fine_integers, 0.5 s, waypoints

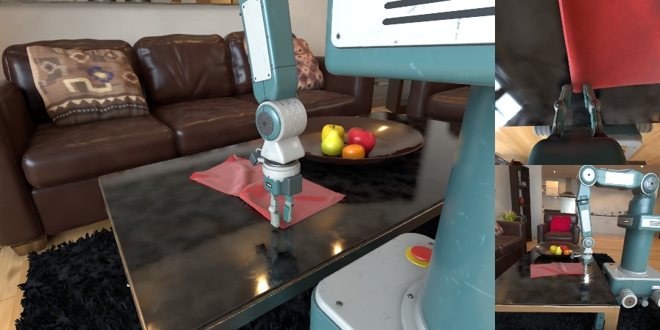R 349 43 467, 0 0 -100, 1 -100 0, 18. Base. Camera -49 347 790, 80 -46 -38, -52 -85 -5
34925,4342,46680,31384,142,21,1821,0,0,0

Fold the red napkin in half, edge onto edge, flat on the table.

35016,4417,46236,31389,132,39,23,-10,4,0
